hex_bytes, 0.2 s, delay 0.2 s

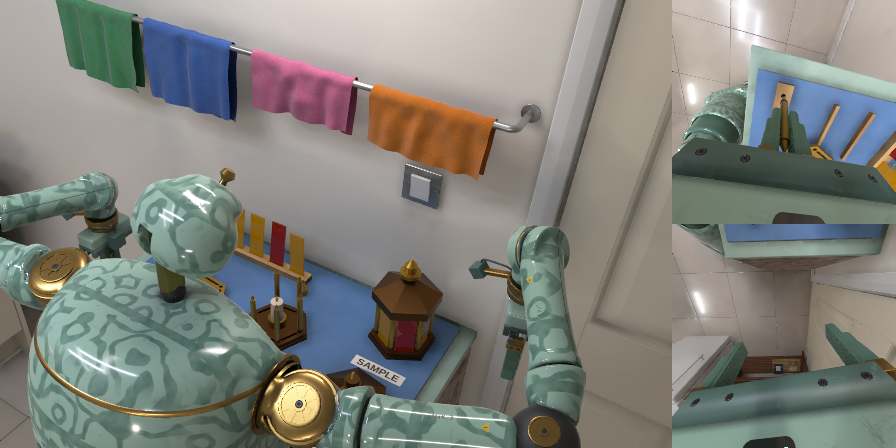R 333 845 799, 1 100 0, 33 0 94, 110. L -471 1020 1178, 0 100 0, 51 0 86, 11. Base. Camera 1119, 2 60 80, 100 -4 0

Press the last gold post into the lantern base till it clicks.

8008008008008008000005F38C37B08077FC80DFFF800800800
